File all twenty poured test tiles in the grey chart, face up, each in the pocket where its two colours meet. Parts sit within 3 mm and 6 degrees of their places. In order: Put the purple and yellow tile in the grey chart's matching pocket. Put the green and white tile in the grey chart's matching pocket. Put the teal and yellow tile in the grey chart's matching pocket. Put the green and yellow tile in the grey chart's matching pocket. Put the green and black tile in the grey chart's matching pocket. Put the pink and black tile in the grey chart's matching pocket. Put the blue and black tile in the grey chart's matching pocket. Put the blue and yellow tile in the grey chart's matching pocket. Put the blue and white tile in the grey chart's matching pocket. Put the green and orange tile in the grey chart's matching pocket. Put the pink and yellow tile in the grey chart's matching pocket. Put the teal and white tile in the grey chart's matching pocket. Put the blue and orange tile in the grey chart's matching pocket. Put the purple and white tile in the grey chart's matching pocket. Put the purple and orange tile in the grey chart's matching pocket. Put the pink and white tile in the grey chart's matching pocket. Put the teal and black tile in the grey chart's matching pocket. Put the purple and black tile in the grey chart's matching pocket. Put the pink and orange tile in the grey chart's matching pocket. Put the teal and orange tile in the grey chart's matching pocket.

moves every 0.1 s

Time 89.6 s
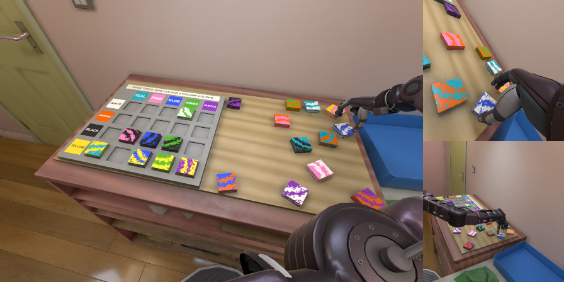C550 R612607360500600500477500597062t512502604i520576605m505576605r491534556l482534549e604554274 E469550

R516507504
R508506502
R502504501501501500500
hold
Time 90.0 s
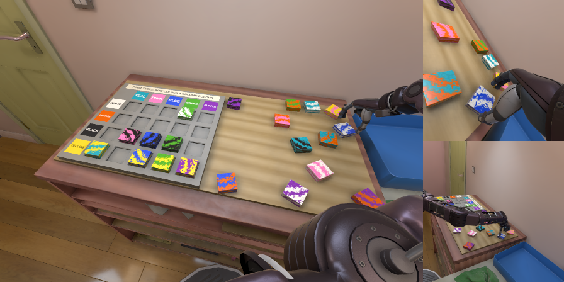C550 R616610361500600500479500598062t512502604i520576605m505576605r491534556l482534549e604555276 E469550

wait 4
R498499500
R497499500
hold
R498499500
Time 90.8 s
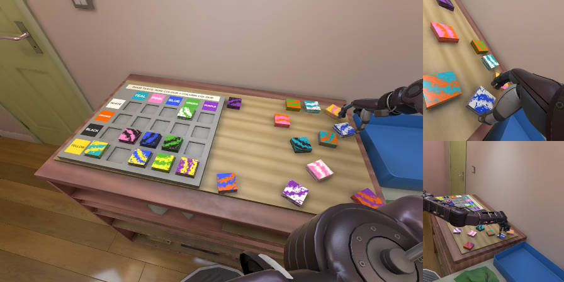C550 R615610361500600500479499598062t512502604i520576605m505576605r491534556l482534549e604555276 E469550

hold
hold
R498506500
R498513500
R499517500
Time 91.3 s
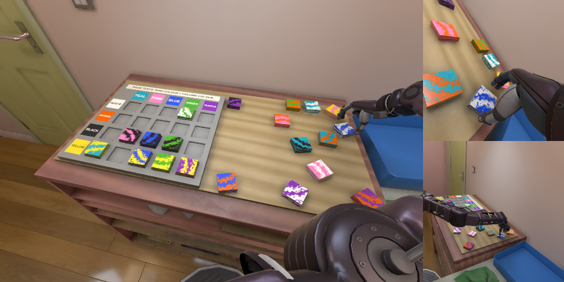C550 R615612362500600500479499598062t512502604i520576605m505576605r491534556l482534549e604556276 E469550

R499514500
R499508499
hold
hold
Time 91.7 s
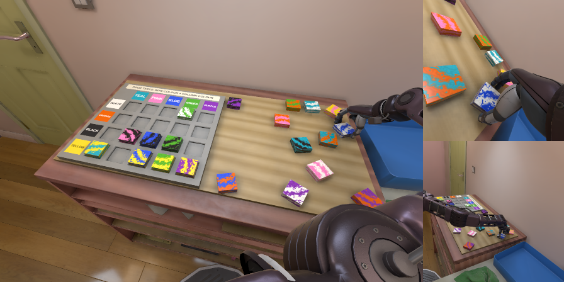C550 R615616361500600501479499598062t512502604i520576605m505576605r491534556l482534549e603556277 E469550

hold
R499500500t501507500i500494500m500494500l501499501
R499501500t501513500i500488500m500488500
Rt500513500i500488500m500488500
Rt500503500i500491500m500492500
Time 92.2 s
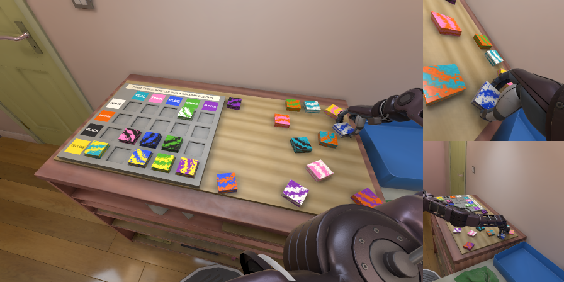C550 R615616362500600501479499598048t513508604i520569605m505569605r491534556l482533550e603557277 E469550

Rt500507500i499498500m500499500r500500499l500500499
Rt501515499i499496500m500497499r500500497l500500498
R498497499t502522497i499494499m500494498
R498492500t502520497l501500498
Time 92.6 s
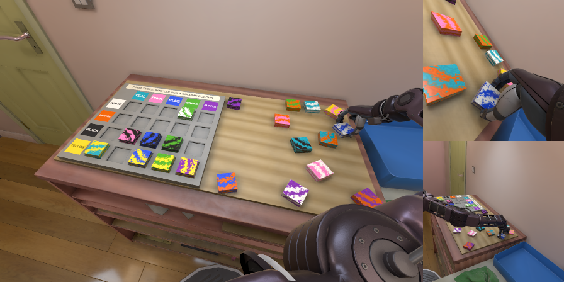C550 R615616361500600500479499598047t513510605i520569606m505569605r491534553l482533549e603556277 E469550

R498485500t501520497i499490499m500490498r500500498l501501498
R496479500500499500500t501518497i499489499r500500498
R484476501500497500500r500500498l500500498
R468478504500494500500r500500498l500500498
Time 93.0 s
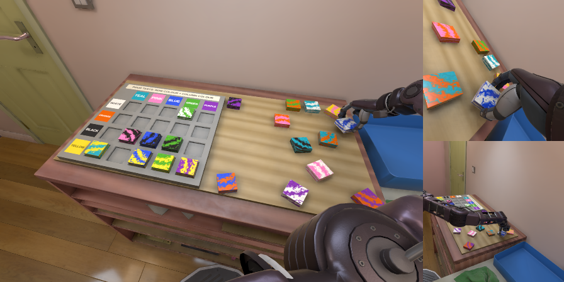C550 R613609362500600500478499598047t513510604i520569605m505569605r491534551l482533547e604555276 E469550

R453483507500491500500
R444487508500489500500t501519497r500500498l500500498
R440491508499488500500
R439492508500487500500
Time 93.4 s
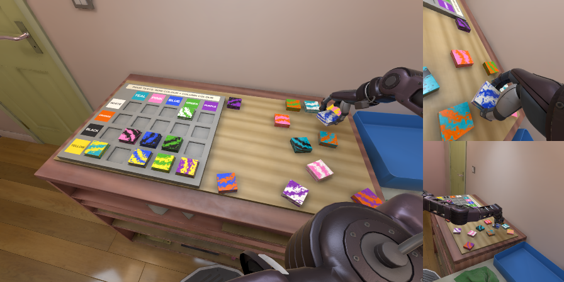C550 R594604365500600500465500594047t513510604i520569605m505569605r492534549l482533544e603552278 E469550

R440494508500488500500r500501498l500501499
R440495508500488500500
R439496508500488500500
R440497508500487500500
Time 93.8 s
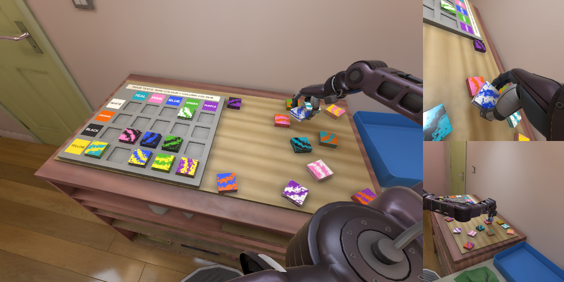C550 R571602368501600500450500587047t513510604i520569605m505569605r492535548l482534543e601552285 E469550

R440497508500488500500
R440498508500488501500
R439498508500488501500
R439499508500487500500
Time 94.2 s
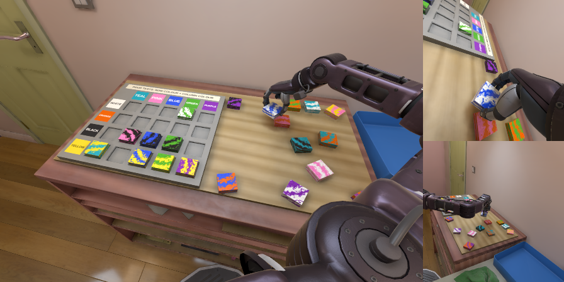C550 R549601371500600500437500578047t513510604i520569605m505569605r492535547l482534543e595552296 E469550

R440499508500488500500
R440500508500488500500
R440499508500488500500
R440500508500488500500
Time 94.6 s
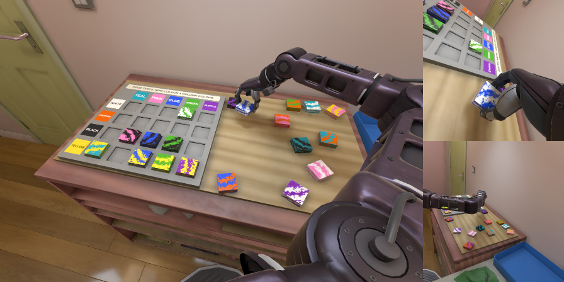C550 R526601375500600500425501566047t513510604i520569605m505569605r492535547l482534543e585554309 E469550

R440500508500488500500e464497532
R440501507501488500500e461496530
R441500507501488500500e459497527
R440502507501488501500e455503526
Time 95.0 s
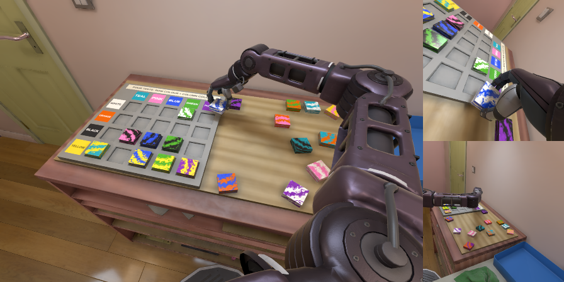C550 R503602378501600500415501553047t513510604i520569605m505569605r492535547l482534543e570553320 E469550

R440502508500488501500e451502524
R440504507500488500500
R441504507501488500500
R441505507501488500500
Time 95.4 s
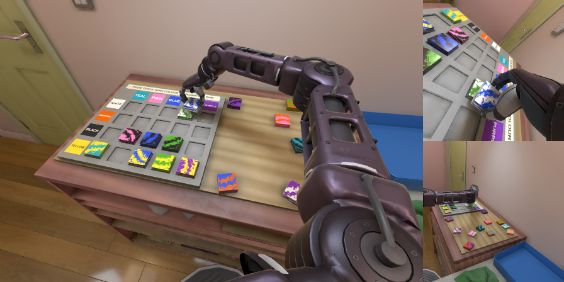C550 R480603382500600500408501539047t513510604i520569605m505569605r492535547l482534543e550555329 E469550

R448506506501489500500
R454506505500490500500
R465507503500493501500
R473507503501495501500
